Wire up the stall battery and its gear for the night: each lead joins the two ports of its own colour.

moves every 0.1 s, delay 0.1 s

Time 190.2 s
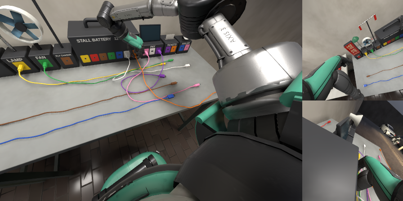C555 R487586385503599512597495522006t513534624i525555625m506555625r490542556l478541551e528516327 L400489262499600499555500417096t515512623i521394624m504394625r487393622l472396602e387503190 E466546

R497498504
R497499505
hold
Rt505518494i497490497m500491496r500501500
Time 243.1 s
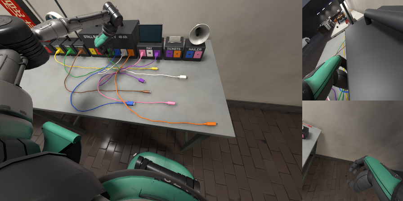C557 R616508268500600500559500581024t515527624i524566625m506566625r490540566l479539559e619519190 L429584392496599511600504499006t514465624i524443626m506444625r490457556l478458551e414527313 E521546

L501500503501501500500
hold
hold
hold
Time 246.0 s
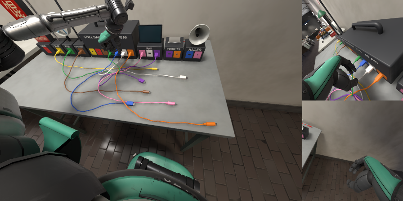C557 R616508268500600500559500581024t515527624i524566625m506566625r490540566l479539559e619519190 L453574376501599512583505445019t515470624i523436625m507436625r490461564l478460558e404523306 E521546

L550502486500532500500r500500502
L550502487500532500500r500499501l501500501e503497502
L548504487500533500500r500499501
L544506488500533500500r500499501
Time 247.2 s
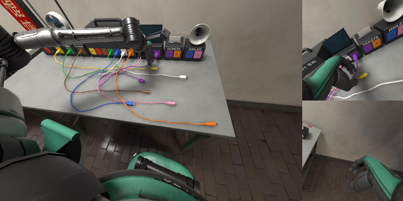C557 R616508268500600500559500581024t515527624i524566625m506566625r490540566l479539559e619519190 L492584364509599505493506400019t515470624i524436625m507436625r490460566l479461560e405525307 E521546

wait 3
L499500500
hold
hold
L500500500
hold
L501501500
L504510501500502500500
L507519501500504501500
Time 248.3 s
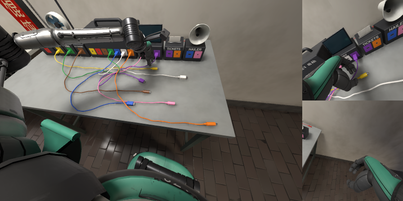C557 R616508268500600500559500581024t515527624i524566625m506566625r490540566l479539559e619519190 L492584365510599505493506400019t515470624i524436625m507436625r490460566l479461560e405525307 E521546

L506522501500504501500
L505519501
L503515501500501500500
L502511500
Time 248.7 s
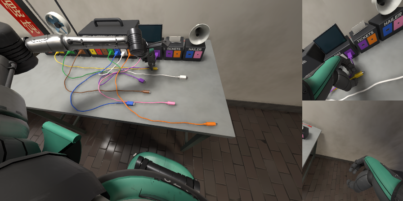C557 R616508268500600500559500581024t515527624i524566625m506566625r490540566l479539559e619519190 L494593365509599504488505401019t515470624i524436625m507436625r490460566l479461560e408528309 E521546

L500506500
Lm499500500
hold
Li501501500
Lt501500500
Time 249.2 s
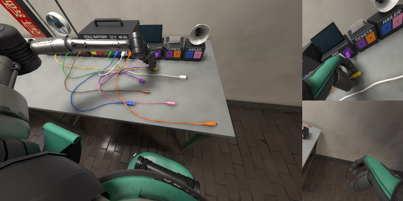C557 R616508268500600500559500581024t515527624i524566625m506566625r490540566l479539559e619519191 L495594365509599505488506401018t514470624i524437625m506436625r490460566l479461560e408529309 E521546

Lm500501500
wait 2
Lt501496500i500505500m500505500
hold
Li500505500m500505500
Lt501495500i500505500m500505500
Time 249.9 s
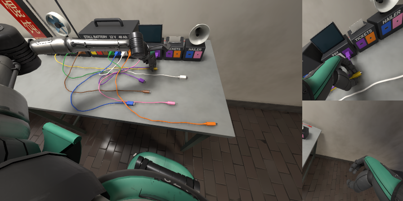C557 R616508268500600500559500581024t515527624i524566625m506566625r490540566l479539559e619519191 L494594365509599504488506401012t515468624i524442625m506440625r490460566l479461560e408529309 E521546

Li499500500m500505500
Lt501500500m500505500
L500505500t501497499i499503499m500501499
Lt501490498i499506499m499504498r500500499l500500499
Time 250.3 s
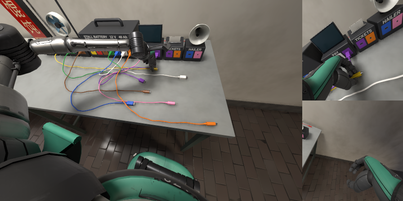C557 R616508268500600500559500581024t515527624i524566625m506566625r490540566l479539559e619519191 L495594365509599504488506401010t514468625i523442625m507443626r490460566l479461560e408529309 E521546

Lt502483495i499509497m499507496r500500497l500500497
Lt503479493i498511496m499509496
Lr500500497
Lr500500497l501499498
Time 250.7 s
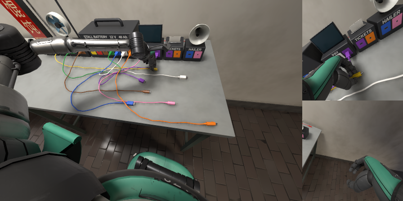C557 R616508268500600500559500581024t515527624i524566625m506566625r490540566l479539559e619519191 L495594365509599504488505401006t514466624i524444625m506445625r490460563l479460557e408529310 E521546

Ll501499498
Lr500500497l501499498
Lr500500497l500500498
L497499501500497500500
L493490501500492500500r500499497l500500498
L485476501500485500500
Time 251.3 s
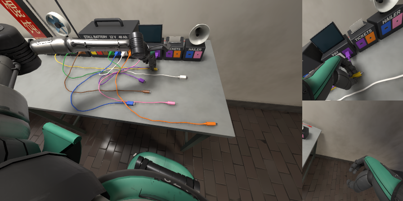C557 R616508268500600500559500581024t515527624i524566625m506566625r490540566l479539559e619519190 L494594365509599504490505401006t514466624i524444626m506445625r491460559l479460553e407528309 E521546

L475463500500479499500e492486494
L462463500501474499500r499499499l500499499e486487490
L448471501500471500500e479493485
L438482502500471500500e475500481
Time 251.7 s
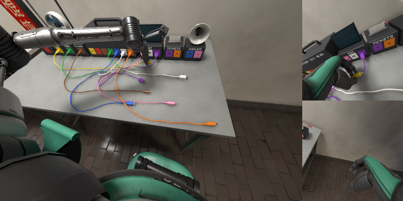C557 R616508268500600500559500581024t515527624i524566625m506566625r490540566l479539559e619519190 L482580365508599508522506403006t514466624i524444626m506445625r490459557l479459552e401524305 E521546

L433491502500473500500r500498499l500499499e474502478
L431497502500474500500e474504476
L431498503500475500500
L431499503500475500500
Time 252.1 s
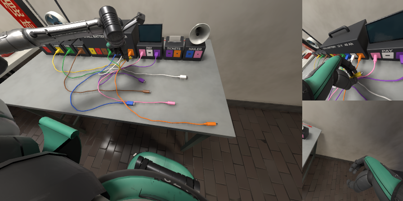C557 R616508268500600500559500581024t515527624i524566625m506566625r490540566l479539559e619519190 L454577367506599511557506418006t514466624i524444626m506445625r490457556l478458551e391526295 E521546

L432499503500475500500
L432499503500475500500
L432498503500475500500
L432498503500475500500
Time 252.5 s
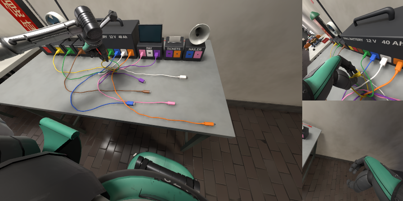C557 R616508268500600500559500581024t515527624i524566625m506566625r490540566l479539559e619519190 L426576368502599513582505443006t515466624i524444626m506445625r490457556l478458551e384529286 E521546

L433498503500475500500
L439504505500473500500
L449512509500471500500
L468518513500475501500
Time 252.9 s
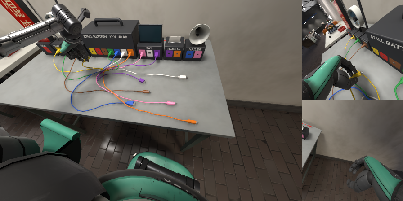C557 R616508268500600500559500581024t515527624i524566625m506566625r490540566l479539559e619519190 L399577370499599513597504478006t515466624i524444626m506445625r490457556l478458551e383530285 E521546

L487519516500483501500e515496523
L500515514500491501500
L502506508
hold
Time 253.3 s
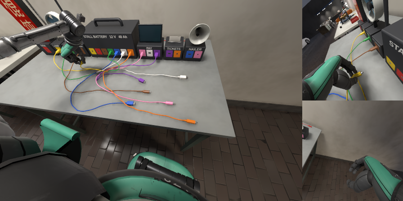C557 R616508268500600500559500581024t515527624i524566625m506566625r490540566l479539559e619519190 L394584376495599512600505499006t515466624i524444626m506445625r490457556l478458551e388528292 E521546

hold
hold
hold
L502500511
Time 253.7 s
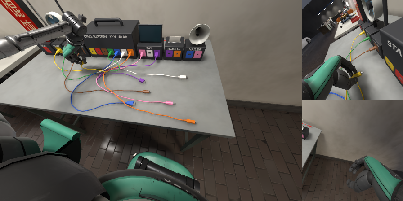C557 R616508268500600500559500581024t515527624i524566625m506566625r490540566l479539559e619519190 L394584376495599512600505499006t515466624i524444626m506445625r490457556l478458551e388528292 E521546

L503500521500501500500
L505501526
L505501525501502500500
L504500525
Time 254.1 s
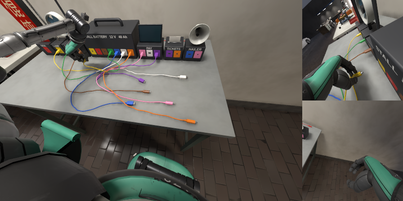C557 R616508268500600500559500581024t515527624i524566625m506566625r490540566l479539559e619519190 L395584384495599511600505498006t515466624i524444626m506445625r490457556l478458551e394528299 E521546

L503500525
L504500522501501500500
L503499517
L502499512
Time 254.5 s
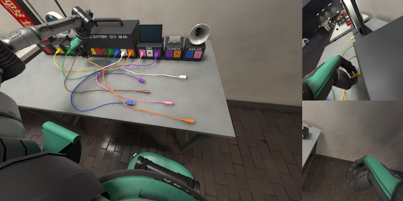C557 R616508268500600500559500581024t515527624i524566625m506566625r490540566l479539559e619519190 L397585394496599512600505496006t515466624i524444626m506445625r490457556l478458551e402528305 E521546

L502499509
L501498506e507496505
L501498504
L502498504
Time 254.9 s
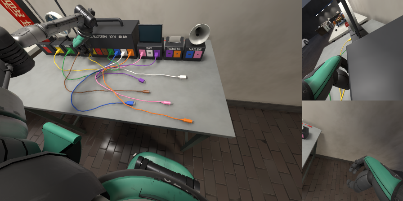C557 R616508268500600500559500581024t515527624i524566625m506566625r490540566l479539559e619519190 L397584397495599512600505497006t514466624i524444626m506445625r490457556l478458551e405527307 E521546

L502499504
hold
L502500503
hold
